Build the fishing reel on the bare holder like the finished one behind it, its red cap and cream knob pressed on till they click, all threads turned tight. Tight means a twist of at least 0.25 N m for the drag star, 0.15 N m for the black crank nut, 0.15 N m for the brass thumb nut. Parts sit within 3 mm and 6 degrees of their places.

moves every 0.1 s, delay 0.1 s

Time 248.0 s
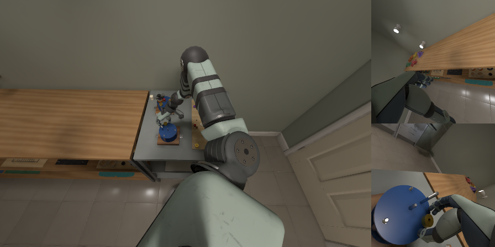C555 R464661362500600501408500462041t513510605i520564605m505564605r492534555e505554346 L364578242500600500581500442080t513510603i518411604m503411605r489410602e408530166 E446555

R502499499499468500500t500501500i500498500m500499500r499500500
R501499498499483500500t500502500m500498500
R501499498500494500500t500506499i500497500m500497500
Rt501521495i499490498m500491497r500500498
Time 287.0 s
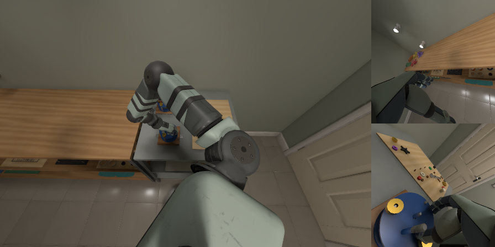C555 R475661345499600501600501499048t516508605i520568605m505568605r492534555e479558333 L364578242500600500581500442080t513510603i518411604m503411605r489410602e409530166 E446555

R499499481t495504499
R490500485t497499500
R484500493t499496500
R484500503t500495500
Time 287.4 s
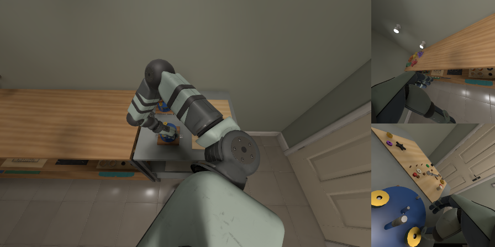C555 R474661339499600501600501499040t512515604i520568605m505568605r492534555e478557333 L364578242500600500582500442080t513510603i518411604m503411605r489410602e408530166 E446555

R487500511t502493500
R494500516t503492501
R503500518t506494501
R513500516t507498501
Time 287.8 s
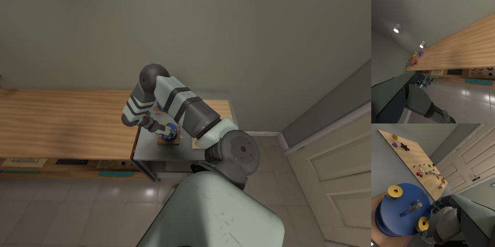C555 R469661342499600501600501499047t508509604i520568605m505568605r492534555e476559331 L364578242500600500582500442080t513510603i518411604m503411605r489410602e409530167 E446555

R520499511t506502500
R522499501t503504500
R518499489t500505500
R508499481t498503500
